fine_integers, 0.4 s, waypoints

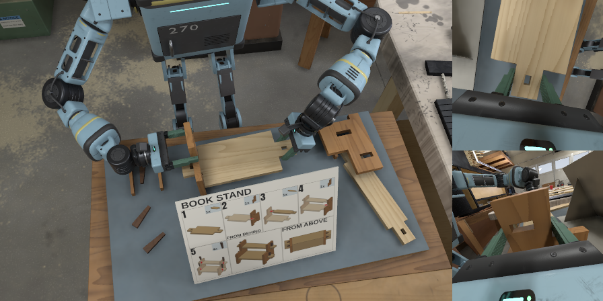R 471 -94 173, -1 100 4, 100 1 1, 85. L 502 185 103, -1 -39 -92, -100 -1 2, 50. Base. Camera 1063 -108 1227, -46 9 -88, 20 98 0
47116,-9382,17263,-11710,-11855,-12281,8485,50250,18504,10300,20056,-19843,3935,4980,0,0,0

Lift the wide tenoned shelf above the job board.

47150,-9389,16058,-12681,-12834,-11673,7480,50259,18423,10288,20000,-19793,3976,3981,-1,5,0
